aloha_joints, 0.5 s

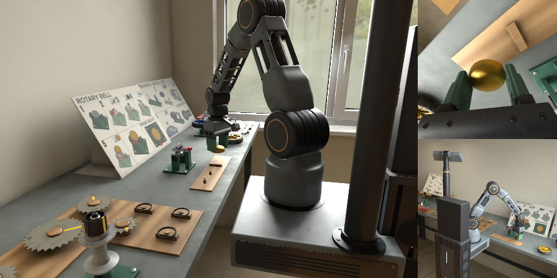R joints 48 22 118 1 39 -21, 335 -297 881, 1 -1 -100, 47 88 0, 53. Torso joints 462. Base. Camera 93 678 1206, 26 -92 -28, -96 -27 -2
[0.844, 0.379, 2.058, 0.012, 0.687, -0.368, 0.56, 0.462, 0.000, 0.000, 0.000]

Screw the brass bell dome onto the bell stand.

[0.759, 0.328, 2.051, 0.018, 0.727, -0.981, 0.50, 0.462, 0.000, 0.000, 0.000]
